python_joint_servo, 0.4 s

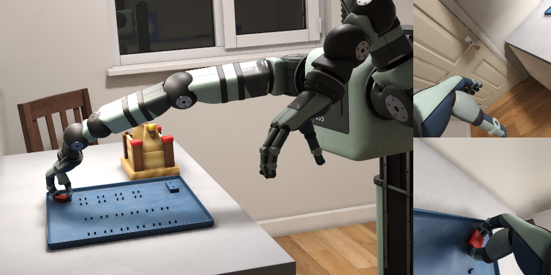R joints 92 15 -32 33 1 -38 45, 631 -536 18, -13 -9 -99, 52 -86 1, 30, tips 12 16 105, 20 58 106, 6 60 105, -9 34 55. L joints 156 -13 -59 121 -56 -13 -14, 437 352 266, 0 0 -100, -100 0 0, 81, tips 13 10 103, 18 -89 104, 3 -89 105, -11 -90 102. Torso joints 682. Base. Camera 974 1257 554, -39 -90 -22, -91 41 -7
right.servo_j([1.605, 0.264, -0.563, 0.568, 0.023, -0.670, 0.780])
right.gripper.move(0.030)
right.move_thumb(0.012, 0.016, 0.105)
right.move_index(0.020, 0.058, 0.106)
right.move_middle(0.006, 0.060, 0.105)
right.move_ring(-0.009, 0.034, 0.055)
left.servo_j([2.718, -0.229, -1.031, 2.105, -0.978, -0.222, -0.237])
left.gripper.move(0.081)
left.move_thumb(0.013, 0.010, 0.103)
left.move_index(0.018, -0.089, 0.104)
left.move_middle(0.003, -0.089, 0.105)
left.move_ring(-0.011, -0.090, 0.102)
torso.move(0.682)
base.move(0.000, 0.000, 0.000)

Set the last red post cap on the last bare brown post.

right.servo_j([1.707, 0.244, -0.582, 0.688, 0.019, -0.653, 0.752])
right.gripper.move(0.012)
right.move_thumb(0.014, 0.037, 0.100)
right.move_index(0.019, 0.049, 0.103)
right.move_middle(0.005, 0.049, 0.102)
right.move_ring(-0.009, 0.034, 0.052)
left.servo_j([2.720, -0.229, -1.032, 2.107, -0.978, -0.222, -0.239])
